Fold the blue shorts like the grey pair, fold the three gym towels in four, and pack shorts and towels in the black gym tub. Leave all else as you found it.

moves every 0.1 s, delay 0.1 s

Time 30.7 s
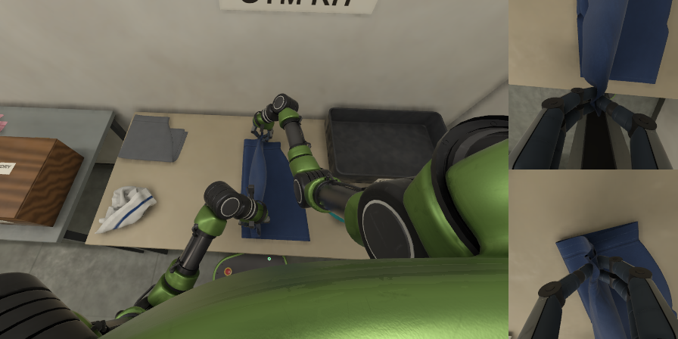C564 R505709394493600500598507481002t500493646i512512647m488512647e540645305 L496684291500600500600500495000t500512643i512497645m488498645e435655222 E484564

R505507499501498506500 L510523498501500504500
R506507499501498505500 L516521498500500505500
R506507499501499505500 L520520497500500505500
R506507500501499505500 L525519497500500504500
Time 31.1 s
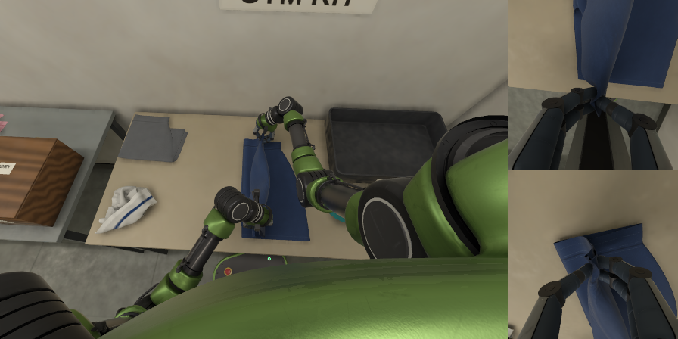C564 R509710391486599501598514483002t500493646i512512647m488512647e544642302 L502689287495600500600505495000t500512643i512497645m488498645e438653219 E484564

R507506500501498505500 L527519497501500504500
R507506500500498505500 L528519497501500504500
R508506499500498504500 L527519497501500504500
R507506499500498504500 L526519497500500504500
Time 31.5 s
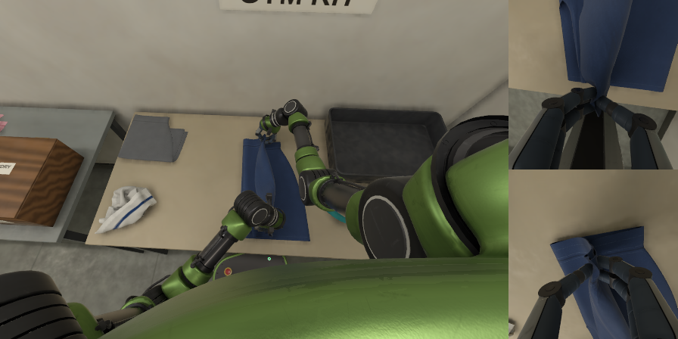C564 R509714394480598501597520485002t500493646i512512646m488512647e543644306 L509699290489599501599511495000t500512643i512497645m488498645e438655228 E484564

R507506499501498504500 L524519497500500504500
R507506499501498505500 L523519497500500504500
R507506499501498505500 L522519497501500504500
R507506500501499505500 L522519497501500504500
